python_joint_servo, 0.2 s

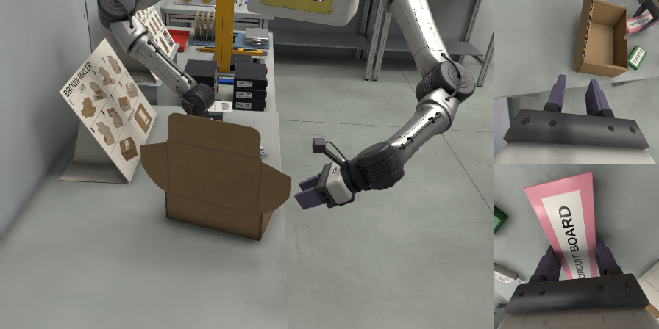R joints 70 34 -125 107 54 -55 53, 361 -170 33, 0 -1 -100, 60 -80 0, 57. L joints 47 36 -55 66 109 -65 -80, 600 207 163, 6 -79 -61, -100 -8 0, 35. Torso joints 460. Base. Camera 1438 373 762, -80 -29 -53, -37 93 5
right.servo_j([1.222, 0.598, -2.182, 1.873, 0.945, -0.957, 0.931])
right.gripper.move(0.057)
left.servo_j([0.816, 0.631, -0.956, 1.149, 1.897, -1.130, -1.403])
left.gripper.move(0.035)
torso.move(0.460)
base.move(0.000, 0.000, 0.000)

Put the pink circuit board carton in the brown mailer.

right.servo_j([1.353, 0.625, -2.178, 2.005, 1.032, -1.023, 0.878])
right.gripper.move(0.037)
left.servo_j([0.816, 0.632, -0.956, 1.149, 1.898, -1.131, -1.404])
